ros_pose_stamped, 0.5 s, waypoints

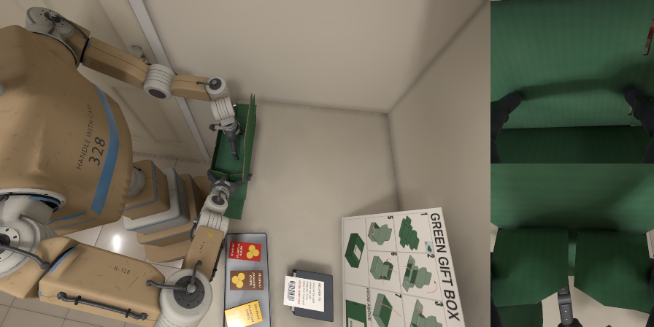R 394 -72 874, 28 69 -67, -92 38 0, 126, tips 0 -80 142, 0 78 143. L 461 49 858, 14 -6 -99, 38 93 0, 106, tips 0 62 146, 0 -61 146. Base. Camera 403 -403 1670, 7 41 -91, 97 -25 -4
right_pose: {position: {x: 0.3940, y: -0.0721, z: 0.8738}, orientation: {x: -0.508, y: 0.759, z: 0.226, w: 0.339}}
right_gripper: {position: 0.1261}
right_thumb: {thumb_x: 0.0000, thumb_y: -0.0801, thumb_z: 0.1422}
right_index: {index_x: 0.0000, index_y: 0.0779, index_z: 0.1433}
left_pose: {position: {x: 0.4614, y: 0.0492, z: 0.8579}, orientation: {x: 0.192, y: 0.978, z: -0.016, w: 0.077}}
left_gripper: {position: 0.1056}
left_thumb: {thumb_x: 0.0000, thumb_y: 0.0616, thumb_z: 0.1465}
left_index: {index_x: 0.0000, index_y: -0.0606, index_z: 0.1464}
base: {forward: 0.0000, left: 0.0000, turn_left: 0.000}

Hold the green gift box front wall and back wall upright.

right_pose: {position: {x: 0.3954, y: -0.0695, z: 0.8713}, orientation: {x: -0.510, y: 0.758, z: 0.227, w: 0.338}}
right_thumb: {thumb_x: 0.0000, thumb_y: -0.0668, thumb_z: 0.1477}
right_index: {index_x: 0.0000, index_y: 0.0597, index_z: 0.1494}
left_pose: {position: {x: 0.4551, y: 0.0526, z: 0.8791}, orientation: {x: 0.196, y: 0.973, z: -0.017, w: 0.123}}
left_gripper: {position: 0.1011}
left_thumb: {thumb_x: 0.0000, thumb_y: 0.0605, thumb_z: 0.1464}
left_index: {index_x: 0.0000, index_y: -0.0591, index_z: 0.1473}
base: {forward: 0.0000, left: 0.0000, turn_left: 0.001}
